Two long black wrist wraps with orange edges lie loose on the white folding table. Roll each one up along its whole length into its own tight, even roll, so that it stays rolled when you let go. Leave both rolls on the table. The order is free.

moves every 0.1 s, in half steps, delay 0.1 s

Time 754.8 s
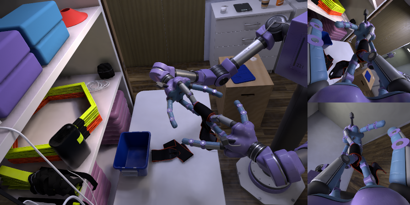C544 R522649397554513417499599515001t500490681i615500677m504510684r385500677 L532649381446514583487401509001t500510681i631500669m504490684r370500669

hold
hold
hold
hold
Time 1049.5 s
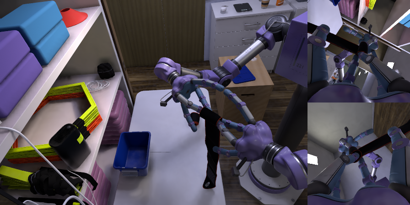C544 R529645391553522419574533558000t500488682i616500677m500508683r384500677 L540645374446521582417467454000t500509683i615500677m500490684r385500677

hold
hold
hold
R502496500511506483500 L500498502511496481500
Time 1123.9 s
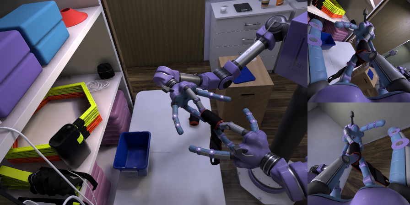C544 R526648387554514417493599511000t500490682i616500677m503509683r371500671 L537648371446514583492401512002t500510681i630500669m504489681r369500669

hold
hold
hold
hold
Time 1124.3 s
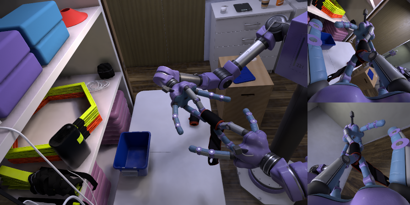C544 R526648387554514417493599511000t500490682i616500677m503509683r371500671 L537648371446514583492401512002t500510681i630500669m504489681r369500669

hold
hold
hold
hold
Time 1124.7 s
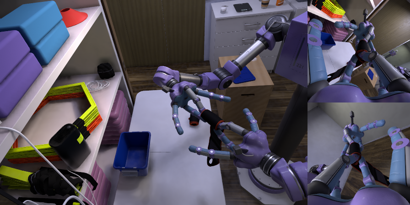C544 R526648387554514417493599511000t500490682i616500677m503509683r371500671 L537648371446514583492401512002t500510681i630500669m504489681r369500669

hold
hold
hold
hold
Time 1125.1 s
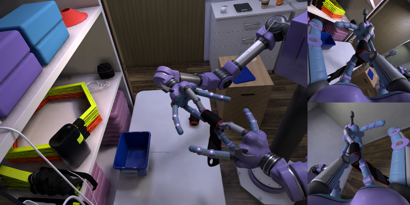C544 R526648387554514417493599511000t500490682i616500677m503509683r371500671 L537648371446514583492401512002t500510681i630500669m504489681r369500669

hold
hold
hold
hold
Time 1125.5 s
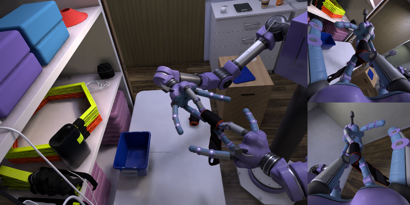C544 R526648387554514417493599511000t500490682i616500677m503509683r371500671 L537648371446514583492401512002t500510681i630500669m504489681r369500669

hold
Rt500512493i501500500m497482491
Rt500505495i510500495m497490495r495500496
Rt500492499i517500491m497504497r490500493
Rt500489499i521500487m497512496r483500487
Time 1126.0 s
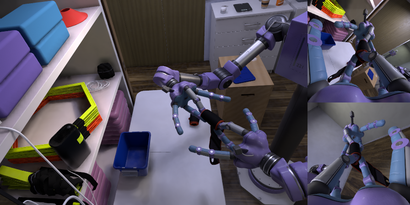C544 R526648387554514417493599511000t500490681i618500676m503509683r370500671 L537648371446514583492401512002t500510681i630500669m504489681r369500669

R498500502t500487499i518500488m497518498r484500487
Rt500491498i514500489m499514498
Ri509500493m500506500r495500496
hold
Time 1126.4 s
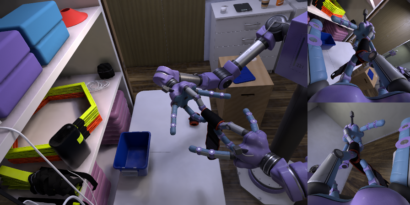C544 R526648387554514417493599512022t500478679i640500663m500520679r357500661 L537648370446514583492401512002t500510681i630500669m504489681r369500669

Ri503500497m500499500
hold
R500500498496498506500t500501500
R498500496486496523500
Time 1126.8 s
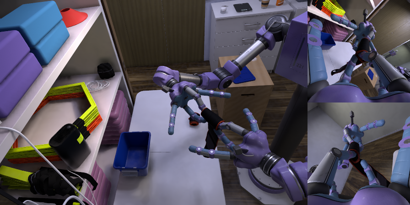C544 R526648387554514417493599512027t500476678i646500658m500522679r354500658 L537648370446514583492401512002t500510681i630500669m504489681r369500669

R494498494473494542500t500501501
R489494493461490559500t500501501
R487492489454488572500
R487488487452484584500
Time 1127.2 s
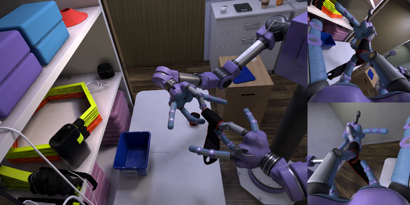C544 R525648387554514417465593493025t500477678i646500657m500522679r354500658 L537648371446514583492401512002t500510681i630500669m504489681r369500669

R487484489455482594500
R489480491453480594500t500500501
R493480492451480588500
R497480492448480584500
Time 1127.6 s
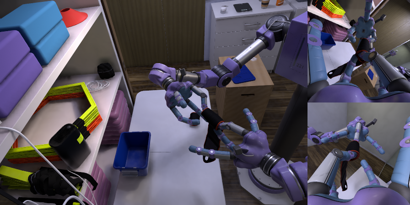C544 R522645384554520418424554463025t500478679i646500657m500522679r354500658 L537648370446514583492401512002t500510681i630500669m504489681r369500669

R502482496446478582500
R504482498446478580500
R506482502444480579500
R508484503442482575500
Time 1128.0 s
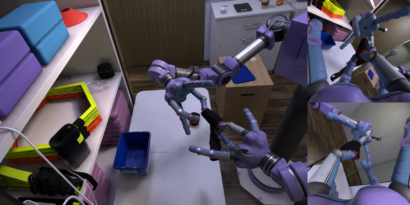C544 R522641383554522418423474442025t500478679i646500657m500522679r354500658 L537648370446514583492401512002t500510681i630500669m504489681r369500669

R510488505440484573500t500501499
R513490507438484573500
R515492511440484577500
R515492511442484583500
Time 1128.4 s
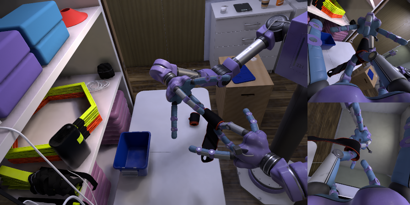C544 R525638384554515417461418459024t500478679i646500657m500522679r354500658 L537648370446514583492401512002t500510681i630500669m504489681r369500669

R517496511442486585500
R519500511444486585500
R517504511446486582500
R515508511448484584500
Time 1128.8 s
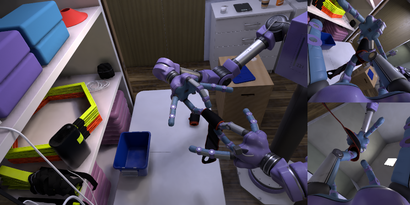C544 R528637386554514417522402498024t500478679i646500657m500522679r354500658 L537648370446514583492401512002t500510681i630500669m504489681r369500669

R515510511451482586500
R513510509453480594500
R511514507453480596500
R506516506451480588500
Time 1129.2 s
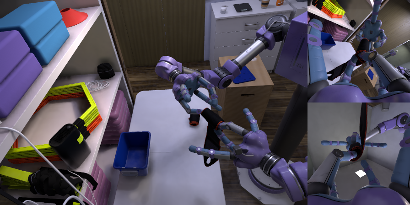C544 R531639389554519418573441535024t500478679i646500657m500522679r354500658 L537648370446514583492401512002t500510681i630500669m504489681r369500669

R502518506450480578500
R498518504459482565500
R498512502468486549500t500504500m500495500
R498506500482492527500
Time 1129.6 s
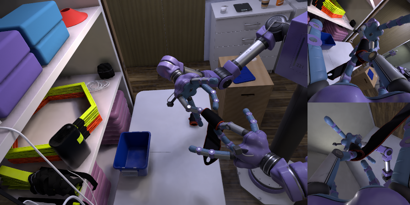C544 R532643390553522418583506556024t500479679i646500657m500522679r354500658 L537648371446514583492401512002t500510681i630500669m504489681r369500669

Rt500504500m500495500
Rt500504500m500494499
R500500500t500504500m500494500
Rt500504500m500495500
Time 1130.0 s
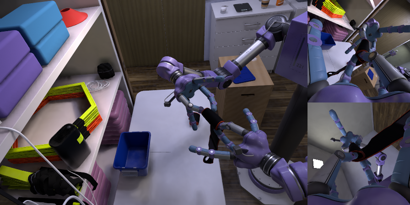C544 R532644390553522418579520557015t500483679i646500657m500517679r354500658 L537648370446514583492401512002t500510681i630500669m504489681r369500669

Rt500504500m500495500
Rt500504500m500494499
Rt500505500m500494499
Rt500505500m500493501
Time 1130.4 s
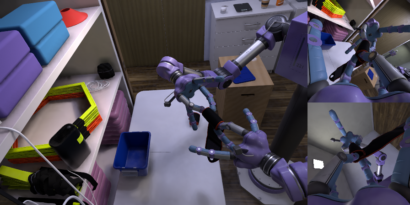C544 R532644390553522418579520557004t500488679i646500657m500512680r354500658 L537648370446514583492401512002t500510681i630500669m504489681r369500669

Rt500506499m500491500
Rt500505498m500493497
Rt500509496i497500503m500487493r503500503
Rt500512493i493500506m499482490r507500506
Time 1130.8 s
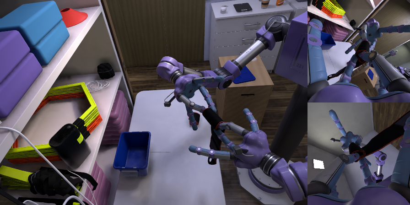C544 R532644390553522418579520557002t500489681i646500657m501511683r354500658 L537648370446514583492401512001t500510681i630500669m504489681r369500669

Ri493500506r507500506
R498500500t500511494i492500506r508500506
R498502500i492500506r508500506
R498502500i492500506r508500506
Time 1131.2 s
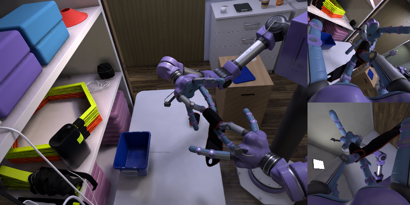C544 R531644390553522418579520557002t500490680i639500663m500511683r361500664 L537648370446514583492401512002t500510681i630500669m504489681r369500669

R498502500i492500505r508500505
R496500498i492500505r508500505
R496500498i492500505r508500505
R496500498i492500505r508500505
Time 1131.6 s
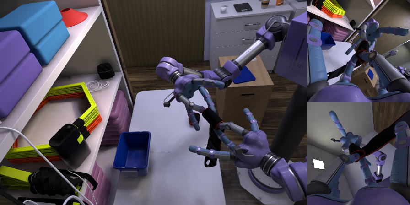C544 R531644390553522418579520557002t500490681i630500670m500511683r370500670 L537648370446514583492401512002t500510681i630500669m504489681r369500669

Ri492500504
Ri495500502
Ri497500501
Ri496500502
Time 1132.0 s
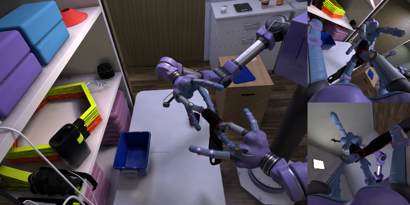C544 R530644390553522418579520557002t500490681i620500675m500511683r379500675 L537648370446514583492401512002t500510681i630500669m504489681r369500669

hold
hold
hold
hold
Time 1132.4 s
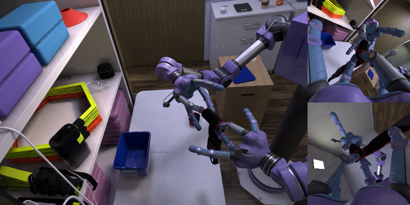C544 R530644390553522418579520557002t500490681i616500677m500511683r379500675 L537648370446514583492401512002t500510681i630500669m504489681r369500669

hold
hold
hold
hold
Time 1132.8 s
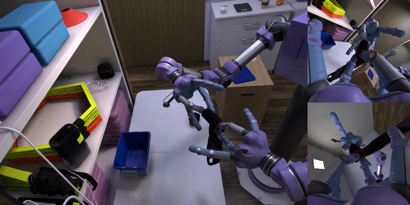C544 R530644390553522418579520557002t500490681i616500677m500511683r379500675 L537648370446514583492401512002t500510681i630500669m504489681r369500669

hold
hold
hold
hold
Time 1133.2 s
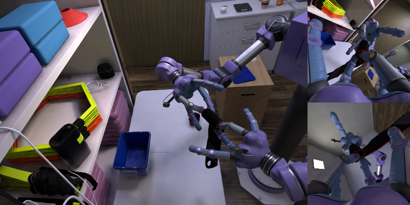C544 R530644390553522418579520557002t500490681i616500677m500511683r379500675 L537648370446514583492401512002t500510681i630500669m504489681r369500669

hold
hold
hold
hold
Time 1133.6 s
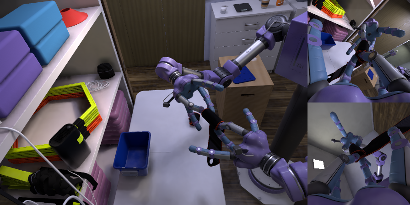C544 R530644390553522418579520557002t500490681i616500677m500511683r379500675 L537648370446514583492401512002t500510681i630500669m504489681r369500669

hold
hold
hold
hold
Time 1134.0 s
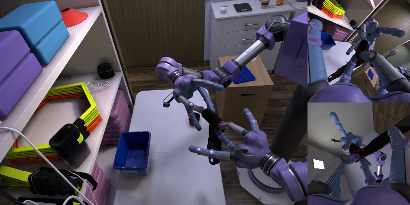C544 R530644390553522418579520557002t500490681i616500677m500511683r379500675 L537648370446514583492401512002t500510681i630500669m504489681r369500669

Li501500500
Lt500497497i505500497m496505496r496500498
L498500500t500505498i511500493m496496497r489500493
Lt500514501i513500490m496490498r487500490
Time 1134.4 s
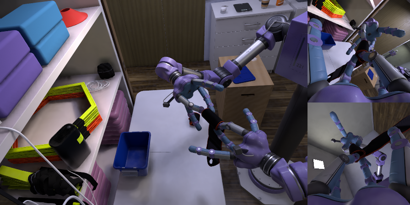C544 R530644390553522418579520557002t500490681i616500677m500511683r379500675 L537648370446514583492401512002t500510681i631500669m504489681r369500669

Lt500512499i511500491m496489499r489500491
Lt500509499
Lt500502499
Lm500499501
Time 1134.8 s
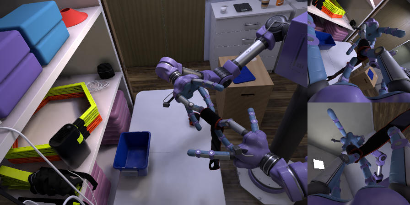C544 R530644390553522418579520557002t500490681i616500677m501511683r379500675 L537648370446514583492401512024t500522679i645500658m500479678r354500658

Lt500499500
Lt500499500
L500500500498500504500
L498500498487502519500
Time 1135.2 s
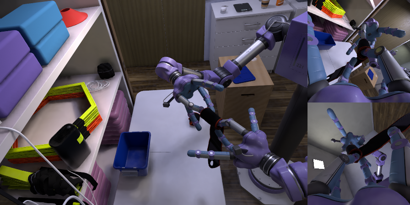C544 R530644390553522418579520557002t500490681i616500677m501511683r379500675 L537648370446514583492401512025t500522679i646500657m500478679r353500657

L494500496475506538500
L489496493462510557500
L485492493455512568500
L483488491444516575500
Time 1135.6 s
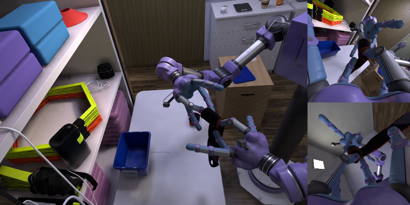C544 R530644390553522418579520557002t500490681i616500677m501511683r379500675 L536648370446514583519406528024t500522679i646500657m500478679r353500657

L483484493432518578500
L485482493430518580500
R500498500 L490480497436520581500
L494480498442522581500
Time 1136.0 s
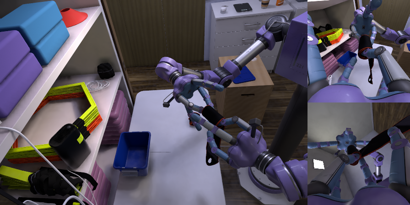C544 R530644390553523418579520557002t500490681i616500677m501511683r379500675 L532645368447521582567452556024t500522679i646500657m500478679r353500657

L496480502444522581500
L498480504446522580500
L502482506450520582500
L507484508454520584500
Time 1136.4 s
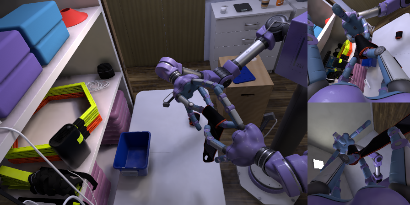C544 R530644390553523418579520557002t500490681i616500677m501511683r379500675 L531641368447523582584522549024t500522679i646500657m500478679r353500657

L509488507456518584500
L511490507456516584500
L515492509455516586500
L517492511449516586500
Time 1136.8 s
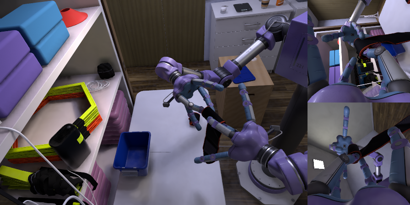C544 R530644390553522418579520557002t500490681i616500677m501511683r379500675 L533638370445516582556580521024t500522679i646500657m500478679r353500657

L517496513445516587500
L517500513443516587500
L517504511441516587500
L517508511440516585500
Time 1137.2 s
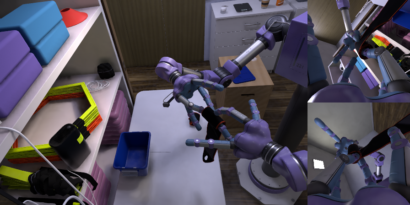C544 R530644390553522418579520557002t500490681i616500677m501511683r379500675 L537637373446514583495598481024t500522679i646500657m500478679r353500657

L517510509438518583500
L513512509432520582500
L510514505430520580500
L508516503436520579500
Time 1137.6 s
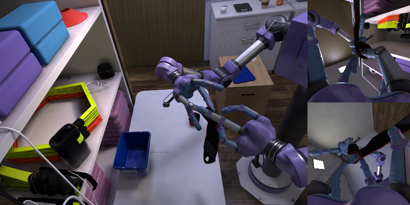C544 R530644390553522418579520557002t500490681i616500677m501511683r379500675 L540639374447519582439558447024t500522679i646500657m500478679r353500657

R500500500 L506518500446520576500
L504516498457518564500
L502512498468514549500t500495500m500506499
L500508498482508527500
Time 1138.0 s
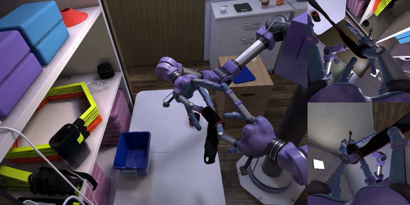C544 R530644390553522418579520557002t500490681i616500677m501511683r379500675 L541643375446523581416494446024t500522679i646500657m500478679r353500657

Lt500495500m500506500
Lt500495500m500505500
Lt500495500m500505500
Lt500495500m500506500
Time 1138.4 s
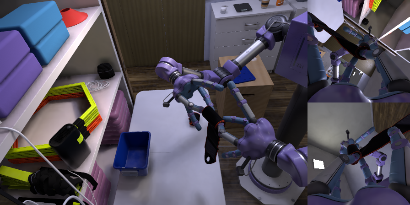C544 R530644390553522418579520557002t500490681i616500677m501511683r379500675 L541644374446523581416479450012t500516679i646500657m500484679r353500657

Lt500495500m500506500
Lt500495500m500506500
Lt500494500m500508501
Lt500493499m500509500
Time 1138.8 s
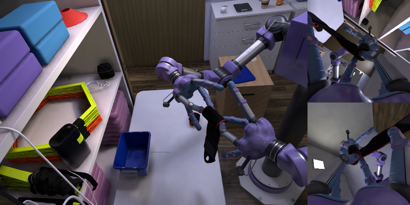C544 R530644390553523418579520557002t500490681i616500677m501511683r379500675 L541644374446523581416480450003t500512680i646500657m500489681r353500657

Lt500494498m500509498
Lt500491495i497500502m500515494r502500502
Lt500487493i493500506m500520491r506500505
Li492500506m500520490r509500508
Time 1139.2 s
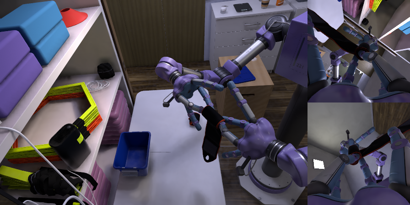C544 R530644390553523418579520557002t500490681i616500677m501511683r379500675 L541644374446523581416480450002t500511682i645500658m500490684r354500657

Li492500506r508500507
L500500498i492500506r508500506
Lt500485492i492500505r508500506
L498502498i492500505r507500505
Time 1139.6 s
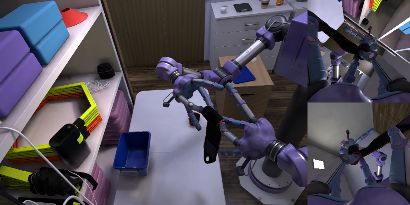C544 R530644390553523418579520557002t500490681i616500677m501511683r379500675 L541644374446523581416480450001t500512682i636500665m500492683r363500666

L498502498i492500505
L498500496i492500505
L498500496i492500504
L498500498i491500504r499500499
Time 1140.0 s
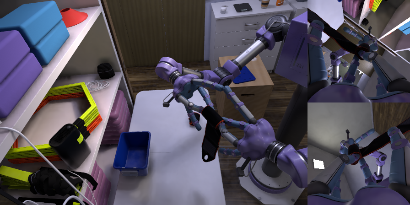C544 R530644390553523418579520557002t500490681i616500677m501511683r379500675 L541644374446523581416480450001t500512682i626500672m500492683r372500672

L498500498i493500504
Li495500503
hold
hold
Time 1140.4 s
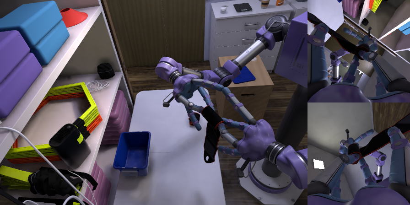C544 R530644390553523418579520557002t500490681i616500677m501511683r379500675 L541644373447523581416480450001t500512682i617500676m500492683r376500674

hold
hold
hold
hold
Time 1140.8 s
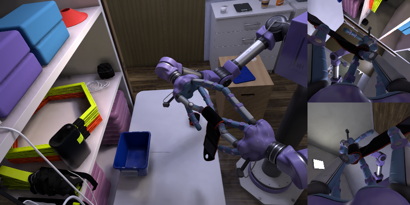C544 R530644390553523418579520557002t500490681i616500677m501511683r379500675 L541644373446523581416480450001t500512682i616500677m500492683r376500674

hold
hold
hold
hold
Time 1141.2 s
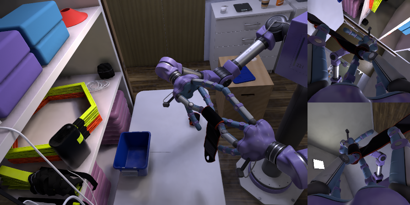C544 R530644390553523418579520557002t500490681i616500677m501511683r379500675 L541644373446523581416480450001t500512682i616500677m500492683r376500674

hold
hold
hold
hold
